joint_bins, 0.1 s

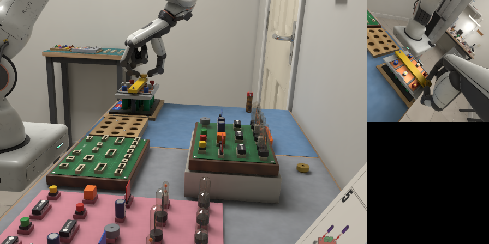R joints -44 29 80 -33 132 156, 375 360 88, 0 0 -100, -94 -33 0, 11, tips 24 43 154, 25 89 156, 9 63 89, -14 59 80, -31 59 72. Torso joints 366. Base. Camera 610 -862 338, -8 95 -31, 100 9 4

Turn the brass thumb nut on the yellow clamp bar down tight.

120 129 126 105 137 94 21 128 128 128 128 128 128 128 127 130 128 127 129 128 128 129 128 128 128 128
